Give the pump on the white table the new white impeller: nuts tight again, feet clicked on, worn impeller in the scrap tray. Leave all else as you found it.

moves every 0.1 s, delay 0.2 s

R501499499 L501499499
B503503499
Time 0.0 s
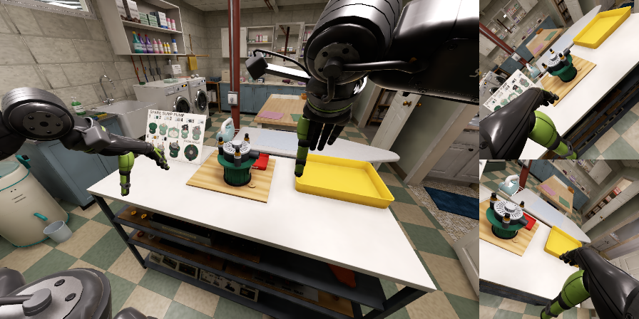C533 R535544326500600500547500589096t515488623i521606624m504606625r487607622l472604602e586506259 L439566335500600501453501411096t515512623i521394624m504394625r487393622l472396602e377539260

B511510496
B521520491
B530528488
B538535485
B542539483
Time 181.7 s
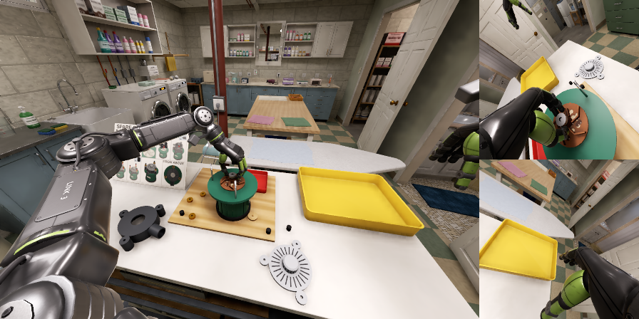C533 R618553325500600500550500587096t515488623i521606624m504606625r487607622l472604602e621528233 L494590369500600500404500529022t515472624i524434625m506436625r490460566l478461559e415549328

L500499498t500491497i499502499m500505498r500500499
Lt501483494i499506497m500509496r500500497l501500498
Lt502476492i499509496m500511495
L500499499500495500500t502478493r500500497l501499497
L500499499500488500500m499511496r500500497
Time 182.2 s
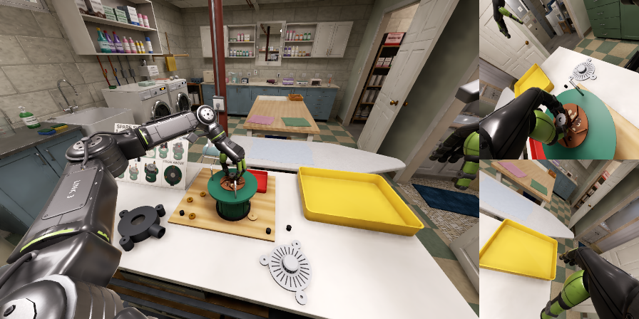C533 R618552325500600500550500587096t515488623i521606624m504606625r487607622l472604602e621528233 L494590369500600500407500538018t515471624i523438625m506438625r490460565l479461559e418549330

L500499498501475500500l500500498
L500499499501461500500r500500497l500500498
L500499499500455500500t501485496i499505499m500508497l500500498e476495484
L500499499500455500500t502483494i498506498m500510496r500499497l500499498
L500499499500457500500t502480493i498508497m499511495l500499498
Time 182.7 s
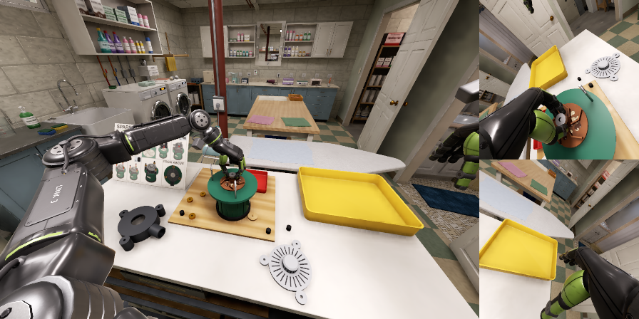C533 R618553325500600500550500587096t515488623i521606624m504606625r487607622l472604602e621528233 L494590369499600500400499493017t515470624i524439625m506438625r490460560l479460554e411549326

L500500498501458500500t502479493m499512495r500499498l500499498
L500499498501457500500e502491500
L499499499500456500500r499499499l500499499
L499499499500453500500e520496513
L499499499501449501500
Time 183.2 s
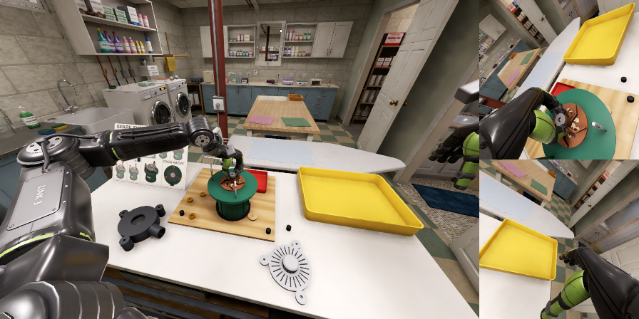C533 R618553326500600500550500587096t515488623i521606624m504606625r487607622l472604602e621528233 L494590369499600500437500422017t515470624i523438625m506437625r490459557l478459552e406545322

L499499499501446501500r500499499
L499499499501445500500e546482519
L499498499501444500500
L498498499501445501500t501482494i499508498e551483513
L498498499500445501500t500486496i499506499m500509497e551474506
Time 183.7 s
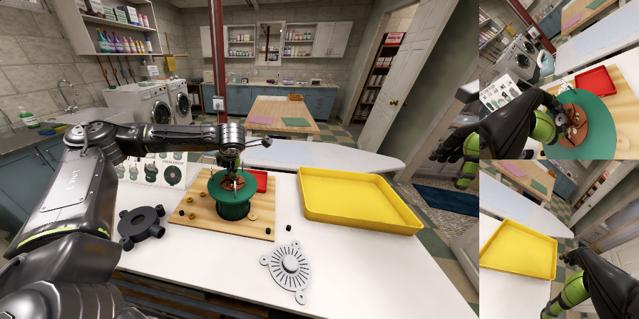C533 R618553325500600500550500587096t515488623i521606624m504606625r487607622l472604602e621528233 L494590369500600500530500405017t516470624i524438625m506437625r490457556l478458551e422540331

L498498499501445500500t500484495i499507498m500510496e551467499
L497497499501445500500t500482494m499511495e547475497
L497497499501449500500t500486496i499506498m499508497e540487497
L498497499501463500500t500495499i500501500m500502499
L498497499501480500500t500501500i500498500m501498500
